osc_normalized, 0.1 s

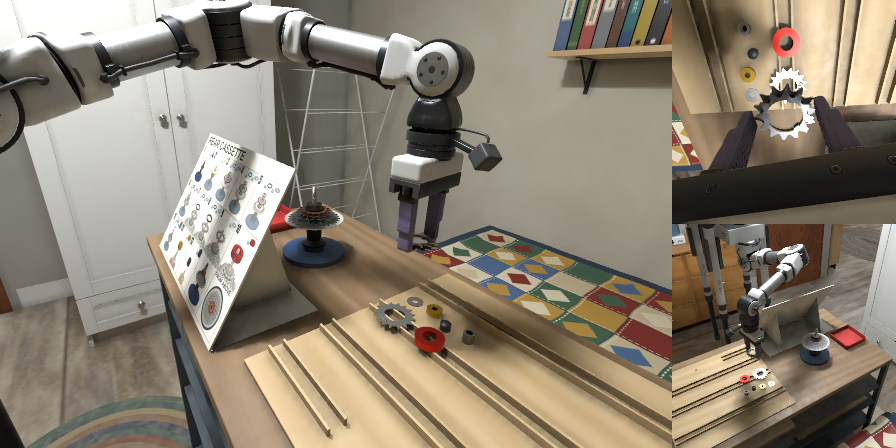R 721 -259 175, 0 0 -100, -99 -14 0, 60. Base. Camera 344 -548 377, 56 74 -38, 80 -60 3

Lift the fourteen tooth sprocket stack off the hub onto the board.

[-0.010, -0.143, -0.051, 0.004, 0.011, -0.037, 0.09, 0.000, 0.000, 0.000]
